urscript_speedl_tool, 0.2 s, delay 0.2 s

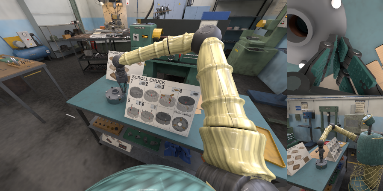R -163 467 628, 0 100 0, 94 0 34, 6. Base. Head -20 40. Camera 554, 0 64 76, 100 0 0

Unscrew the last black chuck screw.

speedl(in_tool([0.000, 0.000, -0.002, -0.02, -0.01, 0.44]), a=5)
rq_move(205)
set_base([0.000, 0.000, 0.00])
set_head([0.00, 0.00])
